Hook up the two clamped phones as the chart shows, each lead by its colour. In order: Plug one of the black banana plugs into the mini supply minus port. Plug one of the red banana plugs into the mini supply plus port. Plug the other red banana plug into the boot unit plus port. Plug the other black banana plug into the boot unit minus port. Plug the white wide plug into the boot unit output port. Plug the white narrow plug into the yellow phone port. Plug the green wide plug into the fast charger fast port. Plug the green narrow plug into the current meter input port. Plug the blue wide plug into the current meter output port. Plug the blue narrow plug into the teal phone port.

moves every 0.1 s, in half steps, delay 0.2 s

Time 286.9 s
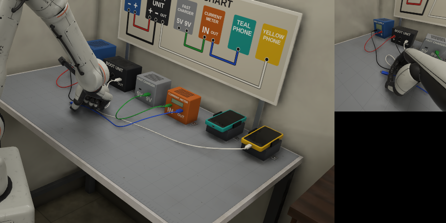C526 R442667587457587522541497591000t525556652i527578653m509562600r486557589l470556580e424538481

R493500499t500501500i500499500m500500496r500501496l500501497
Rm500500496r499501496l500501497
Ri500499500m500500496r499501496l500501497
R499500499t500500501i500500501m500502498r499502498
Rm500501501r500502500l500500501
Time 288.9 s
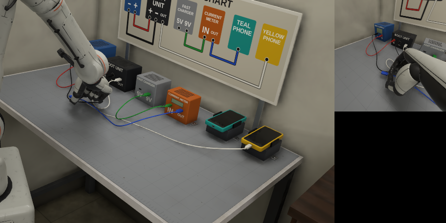C526 R441658587457587523541497591000t524557654i526577656m509564589r485561580l469559572e420536476

Rt501504498
R500498497t500503499i500497499
Rm500500501l501500501
Rr500500501
Rm500500502l501499501
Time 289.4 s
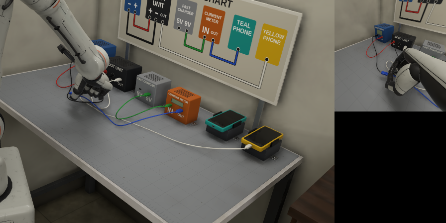C526 R441657587457587522541497591000t524557654i526577657m509564589r485561580l469559572e419536475

hold
R500496497
R499482493496502504500
R499464487493504510500
R500454483490506513500t501504498i501496498
R498456479487508513500t501505498m500500499
R498460473483510514500i501495497r500500499l500501499
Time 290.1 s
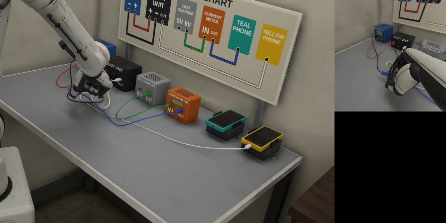C526 R441652586453586520543502590000t524557654i526577657m509563591r485561581l469559574e417534471

R500464466480512514500t501506497i501494497m500500498r500501499
R503472458477514514500t501507496i501493496
R503480452475518514500t501508496i501492496r500501499
R505490449472520514500m500501500
R508496446472520511500
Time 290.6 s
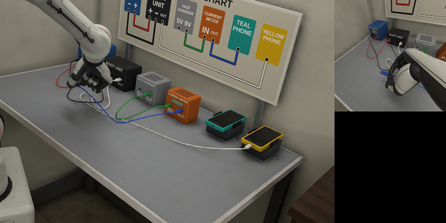C526 R440643578444582514551521583000t524557654i526577657m510563589r486561580l468559573e414533465

R515496445472522509500
R518494445470524507500
R522494446472524506500
R528494449473526502500
R534492452473526499500
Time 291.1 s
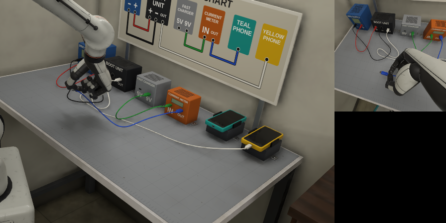C526 R442641563438578508564545562000t524557654i526577657m510564589r486561580l469560573e410532458

R539490455475526497500
R546490459476528493500
R552490462477528492500
R556492466479528490500
R562492469480528489500
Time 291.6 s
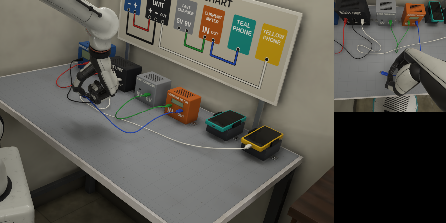C526 R453639550441580508578555528000t524557654i526577657m510564589r486561580l469560573e408532455

R565492471483528486500
R569492476483530483500
R573492477484530482500
R576494480487530482500
R578496481490530479500
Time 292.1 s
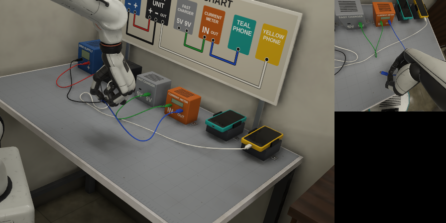C526 R472637542453588510588548495000t524557654i526577657m510564589r486561580l469560573e410532457

R579496486491528477500
R581496487493528476500
R583498487494528475500
R583500487496528473500
R582502488498526473500
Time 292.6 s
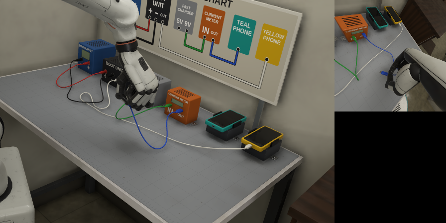C526 R495637538474596513590529467000t524557654i526577657m510564589r486561580l469560573e415533463

R581504490501526470500
R579506491503526469500
R576510491504524470500
R575516490506522469500
R572524490506520469500
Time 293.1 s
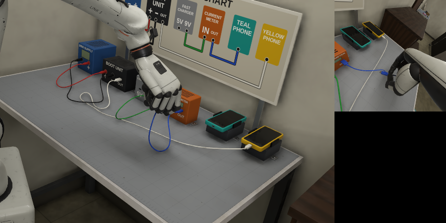C526 R519638535502599517583508445000t524557654i526577657m510564589r486561580l469560573e422535469

R565532494507518470500
R559540500508516475500
R551544505507514479500
R538538507504510484500
R527532510503504489500
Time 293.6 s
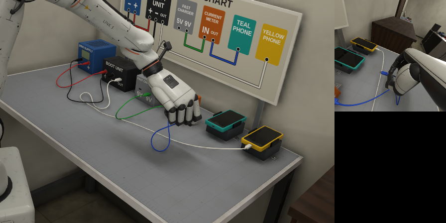C526 R539646534528594520572493431000t524557654i526577657m510564589r486561580l469560573e431539478

R517522508501502493500
R509512506
R503504503t501507497i501493496
Rt501504498i501496497m500500499l501500499
Ri501496498m500499500l501500500
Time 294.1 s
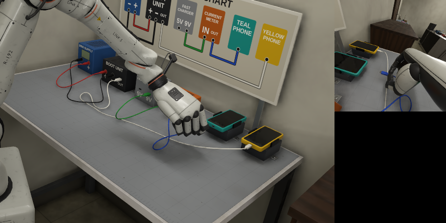C526 R545652536535591520569489428000t524557654i526577657m510564589r486561580l469560573e435542482

Rm500499501r500499501
Rm500499502l501499501
Rl501499501
hold
hold
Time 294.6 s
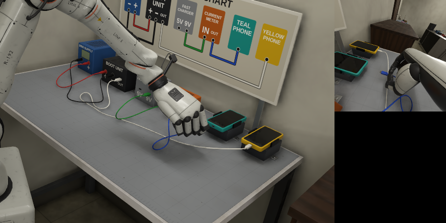C526 R545652536535591520569489428000t525557654i526577657m510563590r486560581l469559573e435542483

R513504510499498499500
R527508524500496497500
R531512528500496497500
R528508525500496497500
R523504523500498497500t501505498i501495497
R517502517m500501499r499501499l500501499
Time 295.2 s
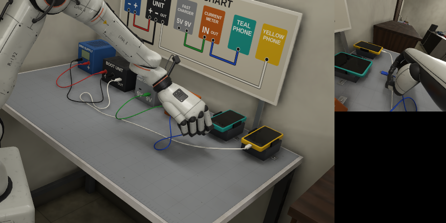C526 R551654541536591520571488430000t525557654i526577657m510563591r486560581l469559573e440546487

R511500511t500504498i500496498
R506500506501498499500
R501498501m500500501r500500501l501499501
Ri501496498
hold
